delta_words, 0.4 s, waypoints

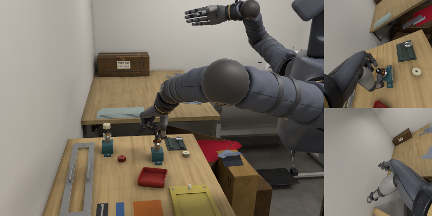R 118 84 1347, -96 17 -20, -20 4 98, 96, tips 15 -12 123, 21 106 124, 4 106 125, -13 107 122, -28 104 102. L -13 461 1022, -2 100 4, 52 4 -85, 15, tips 17 -26 106, 17 -68 107, 6 -43 74, -10 -40 66, -21 -39 60. Base. Camera 545, 0 33 94, 100 -1 0

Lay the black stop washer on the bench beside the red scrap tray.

R right 0 L down 1 away 1 close 7t500495500i500505500m500500500r500500500l500501500 B500500500
